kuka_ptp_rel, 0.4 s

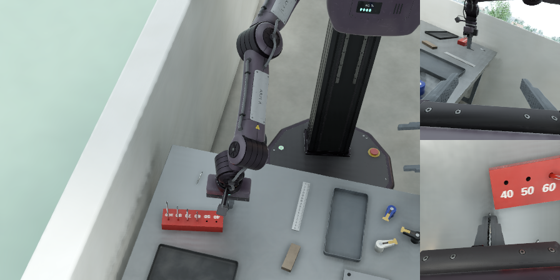R joints 86 24 -130 30 -74 35 -77, 584 -389 13, -16 1 -99, -6 -100 0, 3. L joints 48 63 -83 100 -11 48 -119, 438 80 111, 3 -99 -11, -97 -6 25, 110. Torso joints 730. Camera 1531 -391 1437, -63 -3 -77, -6 100 1

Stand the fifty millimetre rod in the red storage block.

R: PTP_REL {A1 3.25, A2 4.62, A3 4.47, A4 8.36, A5 -0.73, A6 -7.47, A7 3.23}
R: GRIP(0.0)
L: PTP_REL {A1 -0.03, A2 0.09, A3 0.00, A4 0.12, A5 0.03, A6 -0.03, A7 -0.03}
